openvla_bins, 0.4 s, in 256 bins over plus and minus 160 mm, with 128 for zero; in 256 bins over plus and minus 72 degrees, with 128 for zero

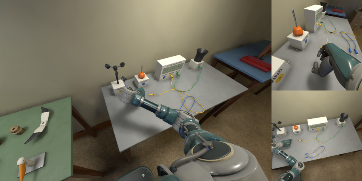R 4 25 743, -21 23 95, 91 -30 28, 11, tips 17 28 106, 17 66 107, 7 43 74, -10 40 66, -21 39 59. Base. Head -24 48. Camera 647, 0 -67 -74

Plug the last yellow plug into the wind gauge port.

159 125 140 128 103 101 31 128 128 128 128 128 128 128 128 128 128 128 128 128 128 128 128 128 128 128 128
